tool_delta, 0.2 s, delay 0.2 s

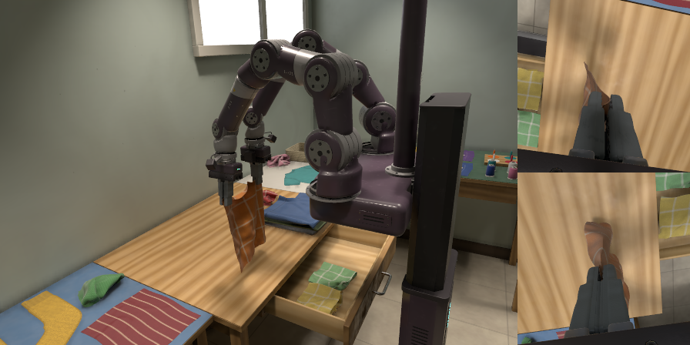R -32 411 1127, -1 100 0, 84 0 -54, 3. L -131 420 983, -8 99 -11, -84 -1 54, 8. Base. Camera 1485, -2 32 95, 100 7 0

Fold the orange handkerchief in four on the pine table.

R498500502500500499497 L505499493500508500497 B500500500
